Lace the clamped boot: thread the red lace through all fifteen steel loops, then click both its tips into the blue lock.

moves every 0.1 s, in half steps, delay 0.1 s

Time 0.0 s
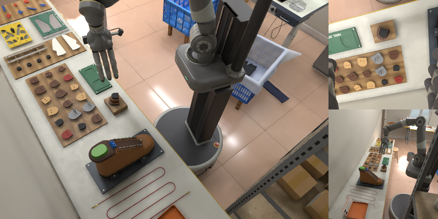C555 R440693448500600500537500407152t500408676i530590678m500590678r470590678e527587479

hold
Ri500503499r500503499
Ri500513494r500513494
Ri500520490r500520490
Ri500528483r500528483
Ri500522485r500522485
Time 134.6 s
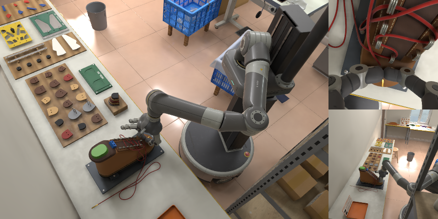C555 R490761386481597486420494560000t500489658i530624657m500509661r470624657e600701380

Rt500503498i500493506m500494496r500493506
R500498500t500503499i500492506r500491508
R505480497499504498500i500492506r500491507
R514458488496510493500i500492506r500493505
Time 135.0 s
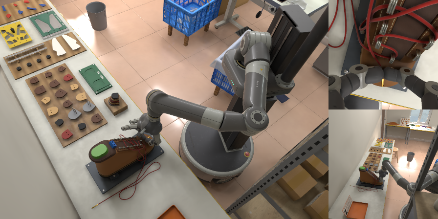C555 R490761386481597486420494560000t500488657i530618662m500509661r470619662e600701380

R526444466488520486500i500492505r500496503
R532440443484532479500i500492505
R539432424480542473500i500492505e504402492
R545424415475548469500i500493504r500502499
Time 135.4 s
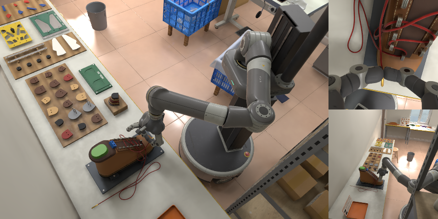C555 R494752380487597481428503569000t500488658i530610668m500509661r470609670e601687378

R550420412474552467500i500494504
R550418409474552464500
R549416410476550463500
R545412413477550462500e513408523
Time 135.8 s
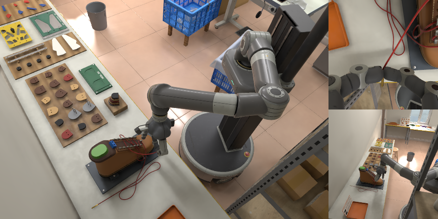C555 R506733359501593464468535588000t500488658i530602673m500509661r470611668e604662379

R545410415478548459500i500499500r500499500
R544408418480546458500
R542404422482546454500r500498501
R541402425484542451500r500495503
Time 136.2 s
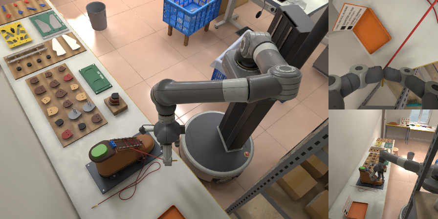C555 R516713339511584447514551585000t500488658i530600674m500509661r470609669e606642385

R537400425484540451500r500494504e491432537
R536400428486540449500r500495503e494444535
R536408435487536451500e498450533
R534418442487530458500e503458529
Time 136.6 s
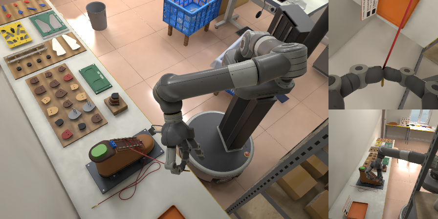C555 R524693324520573435553547570000t500488658i530600674m500509661r470605672e605627393

R529432452490522471500r500499500e509470521
R530448461495514482500r500499500
R530462469497506492500r500498501
R525472476r500498501
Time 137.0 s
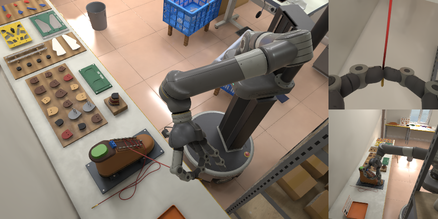C555 R533675311525562425579532552000t500488658i530600674m500509661r470602673e607620398

R514484488
hold
hold
hold
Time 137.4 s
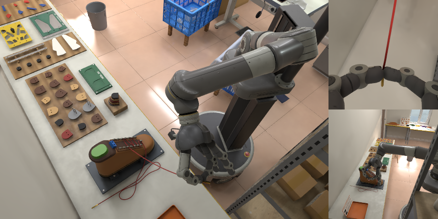C555 R536671308524561425579532552000t500488658i530600674m500509661r470600674e610618399

hold
R494520516501516487500
R487544535502534474500i500501500
R483560547503548465500i500502499r500501499
